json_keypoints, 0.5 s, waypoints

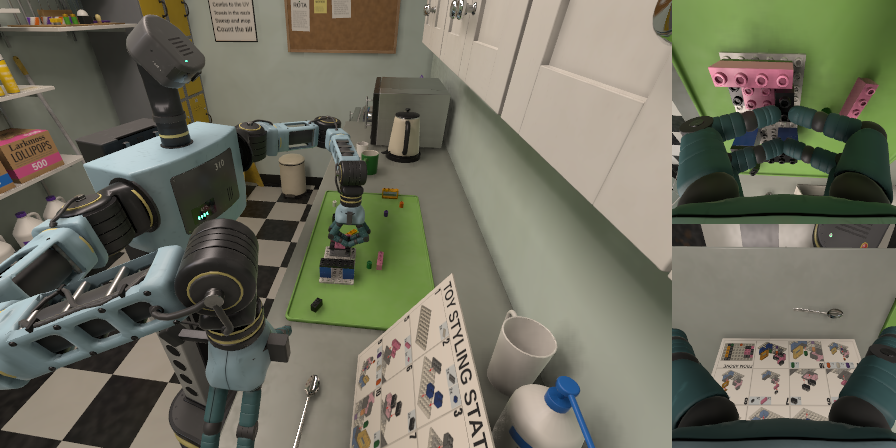R 466 -351 222, 0 0 -100, -25 97 0, 112, tips 19 -95 113, 19 94 113, -19 94 113, -19 -94 113. L 400 192 61, 2 -14 -99, 96 29 -2, 5, tips 19 11 109, 19 -10 109, -19 -6 109, -19 6 109. Base. Camera 646 -520 636, -31 77 -55, 93 37 0
{"right": {"points": [465.8, -351.4, 342.3, 482.9, -415.0, 222.3, 449.3, -287.6, 222.3], "thumb": [18.6, -94.6, 112.6], "index": [18.6, 94.2, 113.3], "middle": [-18.6, 94.2, 113.3], "ring": [-18.6, -94.2, 113.3]}, "left": {"points": [397.3, 208.8, 180.2, 412.0, 195.2, 61.2, 387.6, 187.9, 61.7], "thumb": [18.6, 11.2, 109.1], "index": [18.6, -10.4, 109.1], "middle": [-18.6, -6.1, 109.0], "ring": [-18.6, 5.7, 108.9]}, "base": [0.0, 0.0, 0.000]}

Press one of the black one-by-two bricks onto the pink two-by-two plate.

{"right": {"points": [465.6, -351.7, 342.2, 482.7, -415.4, 222.2, 449.2, -288.0, 222.2], "index": [18.6, 94.5, 113.1], "middle": [-18.6, 94.5, 113.1], "ring": [-18.6, -94.5, 113.1]}, "left": {"points": [395.4, 208.6, 173.4, 407.4, 194.3, 54.5, 388.2, 188.5, 54.9], "thumb": [18.6, 6.8, 105.7], "index": [18.6, -3.1, 103.9], "middle": [-18.6, 1.5, 103.4], "ring": [-18.6, -2.0, 103.2]}, "base": [-0.1, 0.0, 0.000]}
